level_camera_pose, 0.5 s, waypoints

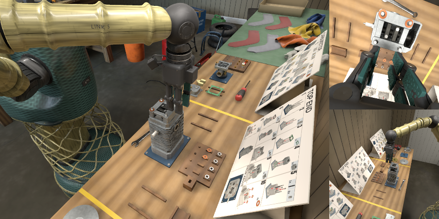R 24 396 475, -1 100 1, 55 0 84, 29. Base. Camera 655, -3 66 75, 100 4 0
R506599369499600501555500584029 B500500500

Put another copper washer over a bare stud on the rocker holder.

R524625364500600500555500584032
